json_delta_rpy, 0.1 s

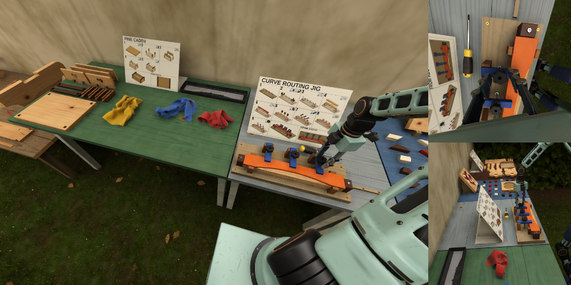R 483 -191 915, 0 0 -100, -94 -35 0, 46. Base. Camera -8 155 1528, 58 16 -79, 27 -96 0

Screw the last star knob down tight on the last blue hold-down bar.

{"arm": {"position": {"x": 0.0, "y": 0.3, "z": 0.1}, "rotation": {"roll": 0.0, "pitch": 0.0, "yaw": 13.0}}}
